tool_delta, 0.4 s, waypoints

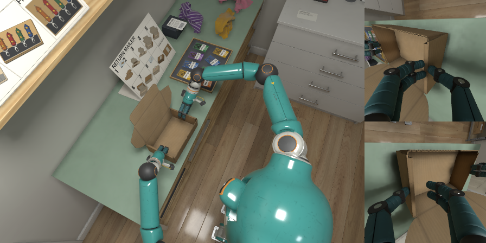R -52 1077 556, -33 82 -47, -36 -57 -74, 34, tips 0 -41 147, 12 10 147, -12 11 147. L -149 1080 356, 13 80 58, -37 58 -72, 3, tips 0 13 144, 12 -9 144, -12 -5 142. Base. Camera 2032, -5 90 44, 100 5 0

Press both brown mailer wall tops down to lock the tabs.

R500506506497501499486t500505499i500495498m500494498 L502495503501501500497t500498500i500497501m500492503 B500500500
